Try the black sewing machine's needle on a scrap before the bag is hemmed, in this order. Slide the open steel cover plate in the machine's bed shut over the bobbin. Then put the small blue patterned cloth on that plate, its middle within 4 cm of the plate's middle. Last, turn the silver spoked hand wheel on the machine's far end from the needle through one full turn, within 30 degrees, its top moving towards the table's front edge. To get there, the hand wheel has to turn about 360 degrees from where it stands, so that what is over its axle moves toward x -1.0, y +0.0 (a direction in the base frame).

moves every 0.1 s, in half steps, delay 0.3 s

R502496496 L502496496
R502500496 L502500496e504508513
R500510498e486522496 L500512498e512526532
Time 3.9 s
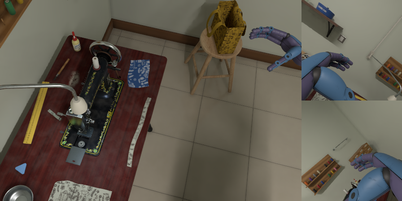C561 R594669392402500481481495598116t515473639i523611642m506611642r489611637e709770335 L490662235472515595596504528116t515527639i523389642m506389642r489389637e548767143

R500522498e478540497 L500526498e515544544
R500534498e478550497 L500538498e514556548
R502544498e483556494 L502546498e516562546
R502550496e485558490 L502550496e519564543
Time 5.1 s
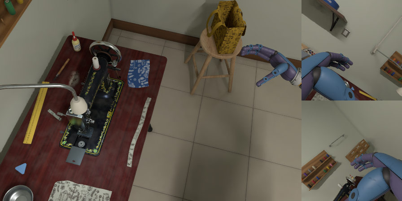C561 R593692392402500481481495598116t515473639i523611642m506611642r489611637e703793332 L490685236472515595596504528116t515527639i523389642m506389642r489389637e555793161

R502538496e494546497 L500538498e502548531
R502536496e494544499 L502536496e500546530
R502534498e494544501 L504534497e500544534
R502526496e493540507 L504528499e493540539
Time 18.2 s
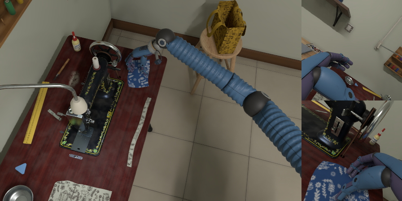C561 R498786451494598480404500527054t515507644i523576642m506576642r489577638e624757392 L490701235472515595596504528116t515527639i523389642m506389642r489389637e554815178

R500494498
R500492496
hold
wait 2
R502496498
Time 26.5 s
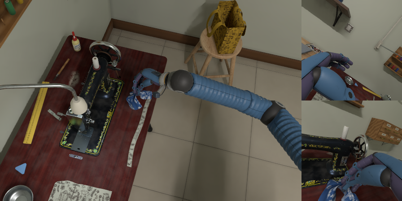C561 R496758405451587491449480584000t514531644i524542643m506546642r490542638e645773387 L490701235472515595596504528116t515527639i523389642m506389642r489389637e554814178

R477500439496532514500
R475502441496532514500
R473504440496534516500
R471504440496534516500e433542439
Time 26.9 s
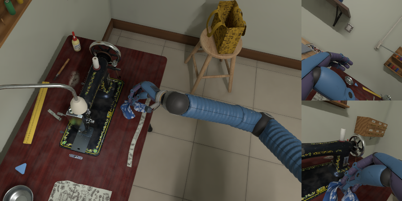C561 R491759393440580501474479594000t514532644i524542643m506546642r490542638e636784378 L490701235472515595596504528116t515527639i523389642m506389642r489389637e554814178

R469506440496534514500e431536439
R467508440496534514500e429534435
R465510439494532515500e428532431
R461510439494532515500e426526428
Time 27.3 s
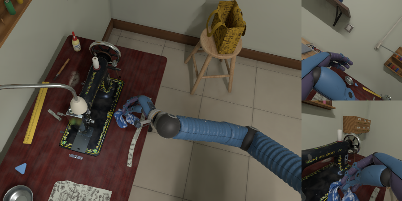C561 R485760381433573514501481598000t514532644i524542643m506546642r490542638e622794366 L490701235472515595596504528116t515527639i523389642m506389642r489389637e554814178

R457512440496534516500t502512499i497493497e425522424
R451514440496534516500t502514499i497493496e421516420
R445520439496534514500t502512499e421510418
R437524440496534514500t501508500i498495498m500497499e418502415
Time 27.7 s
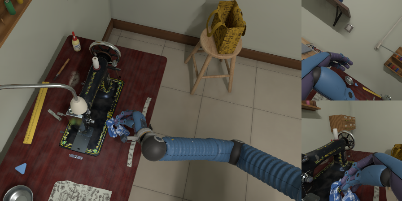C561 R477762370430566528526487596000t514532644i524542643m506546642r490542638e607801352 L490701235472515595596504528116t515527639i523389642m506389642r489389637e554814178

R428528443496532516500t501506500i498495498e417498407
R417536456497526512500e421496404
R411542469497518508500e429488421
R417544490t501508500e444480451
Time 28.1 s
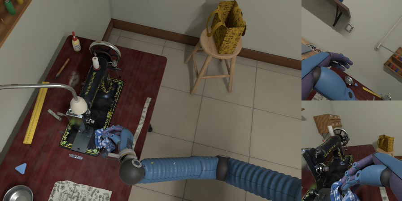C561 R465766358432559544551494586000t514532644i524542643m506546643r490542638e590803334 L490701235472515595596504528116t515527639i523389642m506389642r489389637e554814178

R427540505500502502500t502509499e459478473
R448530514t502511499i498494497m500497498e471480486
R466522512t502512500i497493497m500496498e483486494
R478512513t502513499i497492496
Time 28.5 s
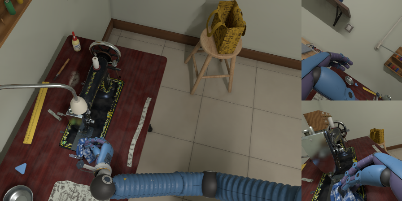C561 R447776352436556552563499578000t514531644i524542643m506545643r490542638e575801318 L490702235472515595596504528116t515527639i523389642m506389642r489389637e554814178

R487508510t501509499i498494497m499497498
R493502505t501506500i498495498m499497499
hold
hold
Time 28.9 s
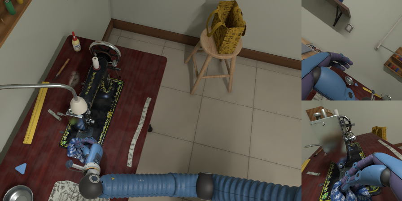C561 R438781355435556552563500578000t514532644i524542643m507546643r490542638e571797316 L490701235472515595596504528116t515527639i523389642m506389642r489389637e554814178

hold
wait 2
R502498500
R502498502
hold
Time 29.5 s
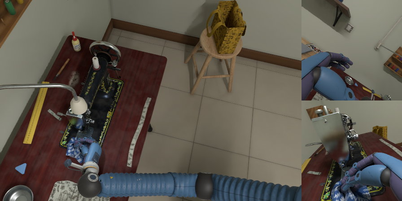C561 R437782355435556552562500578000t513531644i523542643m506545643r490542638e570797316 L490701235472515595596504528116t515527639i523389642m506389642r489389637e554814178

hold
hold
R502498500506504497500
R502498502513508492500
R500498502518510488500t502508499
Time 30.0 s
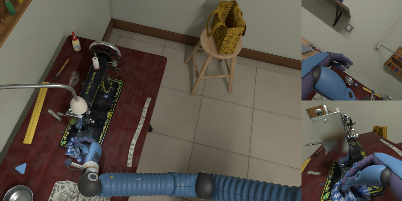C561 R437782356435556552562500578000t513531644i523542643m506545643r490541637e570797316 L490701235472515595596504528116t515527639i523389642m506389642r489389637e554814178

R500498504522514485500t502510499i498495497m500497498
R500498504524514483500t502511499i498494497
R500500504522514485500t502512500m500496498
R500500504518512488500t502513499i498492496
